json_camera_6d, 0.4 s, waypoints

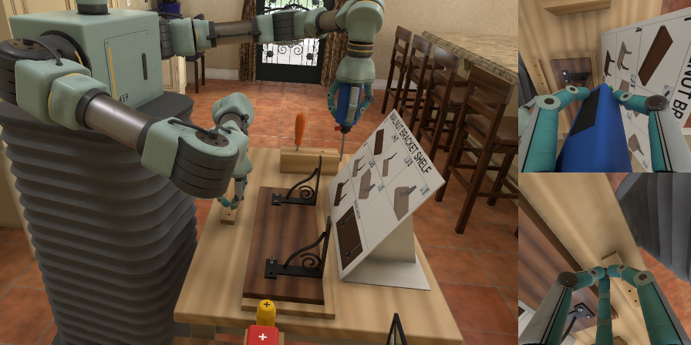R -68 75 958, -4 88 47, -43 -44 79, 6, tips 0 -9 146, 11 6 146, -10 5 147. L 226 -143 957, -5 88 47, 92 -14 35, 39, tips 0 23 145, 27 -17 145, -23 -15 145. Base. Camera 589, 4 -88 -47
{"right": {"position": [-0.068, 0.075, 0.958], "rotation": [-0.904, 0.166, -0.394, -0.426, -0.441, 0.790], "gripper": 0.006, "thumb": [0.000, -0.009, 0.146], "index": [0.011, 0.006, 0.146], "middle": [-0.010, 0.005, 0.147]}, "left": {"position": [0.226, -0.143, 0.957], "rotation": [-0.378, -0.451, 0.808, 0.925, -0.141, 0.354], "gripper": 0.039, "thumb": [0.000, 0.023, 0.145], "index": [0.027, -0.017, 0.145], "middle": [-0.023, -0.015, 0.145]}, "base": [0.000, 0.000, 0.000]}

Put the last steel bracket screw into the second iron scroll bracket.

{"right": {"position": [-0.023, 0.108, 0.860], "rotation": [-0.903, 0.165, -0.397, -0.427, -0.440, 0.790], "gripper": 0.000, "thumb": [0.000, -0.004, 0.144], "index": [0.004, 0.003, 0.143], "middle": [-0.002, 0.003, 0.143]}, "left": {"position": [0.226, -0.143, 0.955], "rotation": [-0.378, -0.453, 0.808, 0.925, -0.141, 0.353], "gripper": 0.024, "thumb": [0.002, 0.006, 0.137], "index": [-0.018, 0.003, 0.113], "middle": [0.014, -0.004, 0.123]}, "base": [0.000, 0.000, 0.000]}
